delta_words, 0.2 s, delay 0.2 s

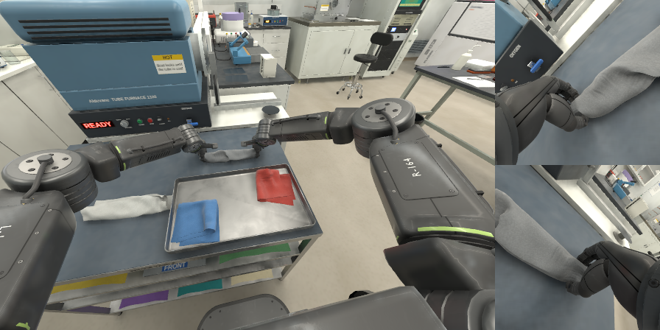R 39 491 544, 0 100 0, -14 0 99, 31, tips 13 20 104, 17 64 105, 3 64 105, -10 61 102, -23 63 92. L -187 491 515, 0 100 0, 14 0 -99, 32, tips 13 -22 104, 17 -66 105, 3 -67 105, -10 -65 102, -23 -67 92. Base. Camera 506, 0 72 69, 100 0 0

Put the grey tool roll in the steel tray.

R open 12t500492501i500503501m500503501r500506500l500506500 L right 0 close 2t500501501i500502499m500503500r500505500l500505500 B500500500
